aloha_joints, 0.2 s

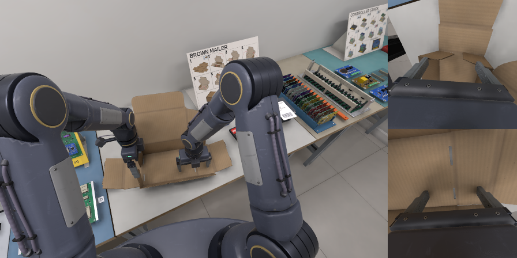R joints -25 53 -11 111 -26 25 42, 404 -76 815, 1 0 -100, 1 -100 0, 110. L joints -25 42 -22 104 -5 48 103, 420 145 895, -15 0 -99, 99 1 -15, 108. Torso joints 538. Base. Head -10 52. Camera 43 -13 1545, 61 -11 -79, -17 -98 0
[-0.443, 0.738, -0.384, 1.817, -0.089, 0.831, 1.801, 0.98, -0.433, 0.920, -0.185, 1.937, -0.452, 0.437, 0.729, 1.00, 0.538, 0.000, 0.000, 0.000, -0.175, 0.906]

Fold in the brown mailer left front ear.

[-0.449, 0.741, -0.391, 1.858, -0.096, 0.756, 1.809, 0.85, -0.423, 0.953, -0.188, 1.932, -0.457, 0.412, 0.726, 1.00, 0.536, 0.000, 0.000, 0.000, -0.177, 0.907]
